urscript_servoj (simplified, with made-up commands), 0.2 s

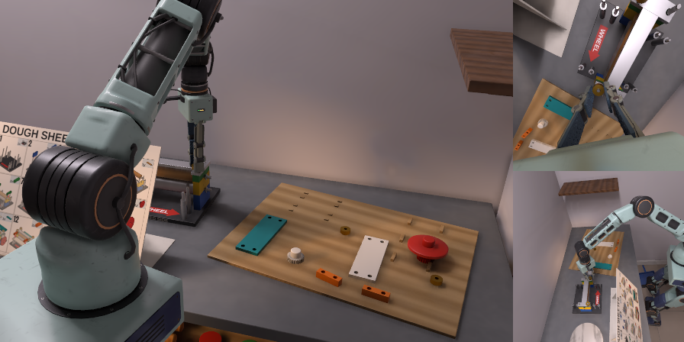R joints -3 52 30 75 -27 60 -105, 595 209 952, 0 0 -100, 62 78 0, 24. Torso joints 408. Base. Camera -392 -474 1509, 80 41 -44, 47 -88 2
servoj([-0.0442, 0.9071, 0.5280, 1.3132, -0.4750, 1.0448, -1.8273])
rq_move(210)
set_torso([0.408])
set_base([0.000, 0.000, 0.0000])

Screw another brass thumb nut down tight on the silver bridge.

servoj([-0.1002, 0.8857, 0.4280, 1.3141, -0.3852, 1.0217, -1.4257])
rq_move(254)
